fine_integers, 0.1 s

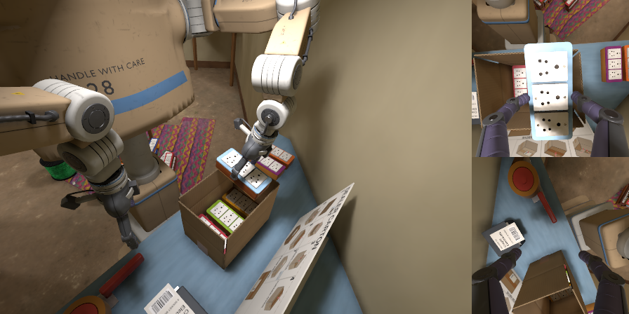R 261 -137 262, 0 0 -100, -91 42 0, 95, tips 0 -56 146, 0 55 146. L 342 173 281, -24 -1 -97, -3 100 0, 66, tips 0 42 146, 0 -41 146. Base. Camera 588 -173 741, -45 55 -70, 73 68 7
26094,-13700,26234,16897,-26420,29,9464,0,-5608,14589,0,5516,14638,34219,17285,28086,367,-28947,32,6558,0,4153,14578,0,-4065,14639,0,0,0

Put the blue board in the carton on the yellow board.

26093,-13699,26234,16897,-26419,27,9500,0,-5624,14586,0,5552,14633,34329,17219,25951,368,-28955,37,5031,0,1948,14176,0,-862,13842,1,-26,-3
